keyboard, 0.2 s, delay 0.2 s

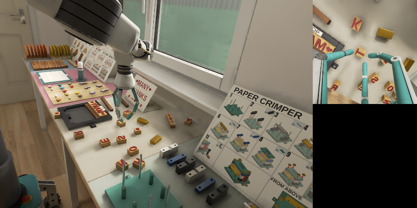R -101 445 749, 0 100 0, 69 0 -72, 40, tips 0 -44 199, 15 9 199, -15 9 200. Base. Camera 495, 4 44 90, 100 -9 0

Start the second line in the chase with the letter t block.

> f12 w1
